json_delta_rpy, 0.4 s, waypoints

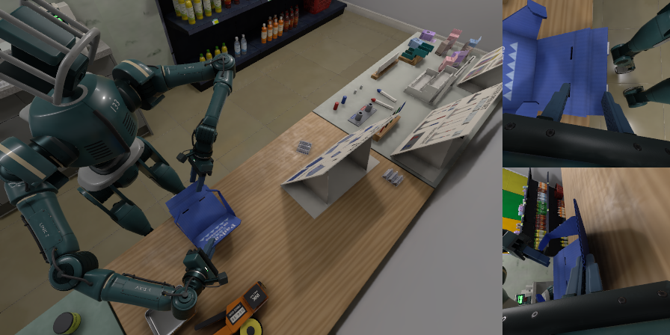R 546 -89 67, -26 87 -42, 60 -20 -77, 3. L 367 61 85, -5 -51 -86, -87 44 -22, 50. Base. Camera 792 -231 866, -29 49 -82, 87 50 -2

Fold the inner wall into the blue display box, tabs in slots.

{"right": {"position": {"x": -0.2, "y": -0.4, "z": -0.1}, "rotation": {"roll": -0.2, "pitch": -0.1, "yaw": -0.1}, "grip": 0.00}, "left": {"position": {"x": -27.7, "y": 10.5, "z": -30.3}, "rotation": {"roll": -15.2, "pitch": -7.4, "yaw": 4.8}}}
